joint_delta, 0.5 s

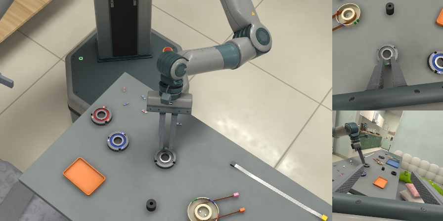R joints 18 39 26 96 109 -82 118, 603 -416 215, 55 83 -7, 83 -53 19, 128. L joints 59 21 -59 102 -141 94 51, 705 54 41, 49 -10 -87, -20 -98 0, 17. Torso joints 619. Camera 1479 -125 1483, -52 11 -84, 14 99 5

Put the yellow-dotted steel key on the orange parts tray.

L494499496488492485496500
